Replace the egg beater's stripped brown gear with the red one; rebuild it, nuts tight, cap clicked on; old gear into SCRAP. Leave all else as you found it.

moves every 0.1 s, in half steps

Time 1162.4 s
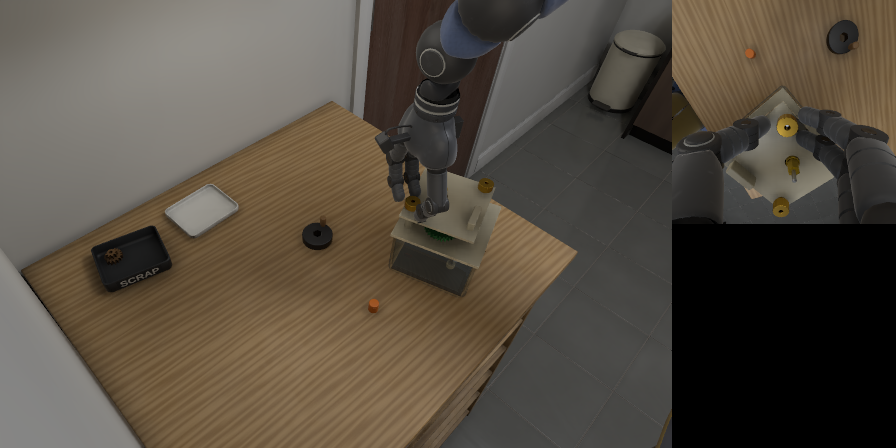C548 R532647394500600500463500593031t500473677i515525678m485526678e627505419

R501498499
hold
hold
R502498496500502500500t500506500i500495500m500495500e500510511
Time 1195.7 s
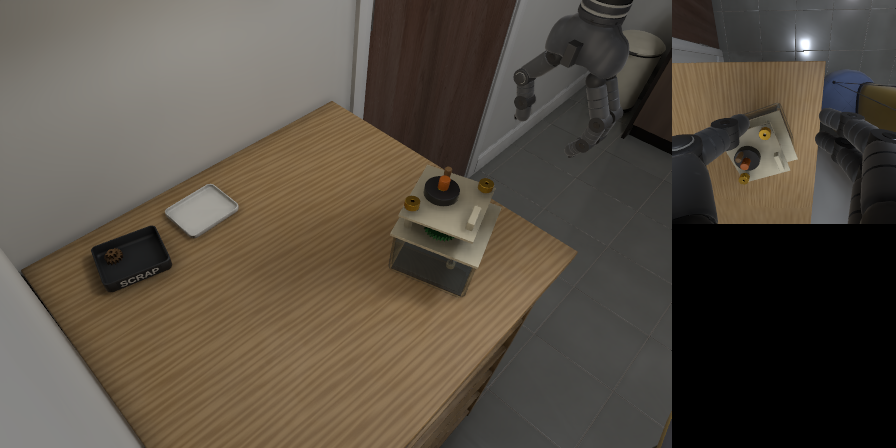C548 R585621412499600499565500424080t500448677i515550678m485550678e692522436

hold
hold
hold
hold
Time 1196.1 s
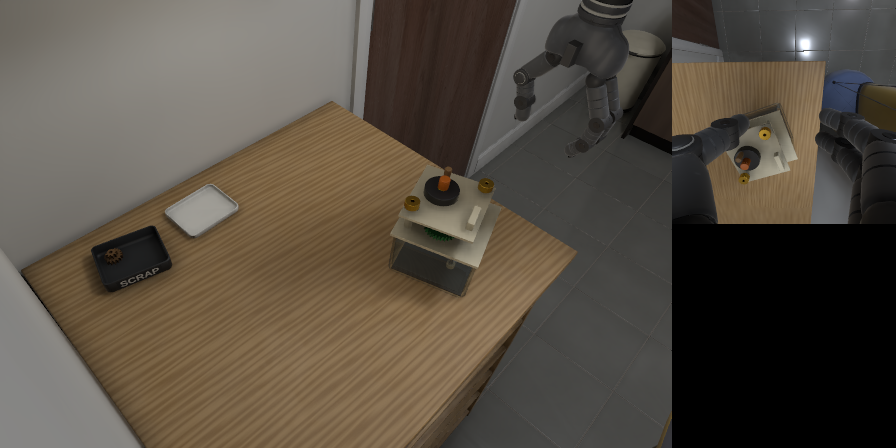C548 R585621412500600499565500424080t500448677i515550678m485550678e692522436

done
